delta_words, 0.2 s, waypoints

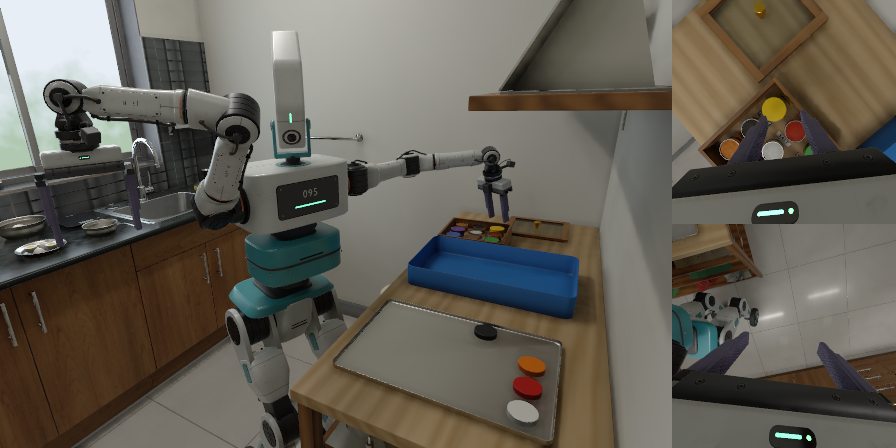R -487 255 757, 0 100 0, -79 0 -61, 128. L 630 500 1504, 25 96 11, 43 -1 -90, 61. Base. Camera 614, -1 32 95, 100 3 0

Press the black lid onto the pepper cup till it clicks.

R right 0 L left 40 near 90 cw 1 open 6 B500500500
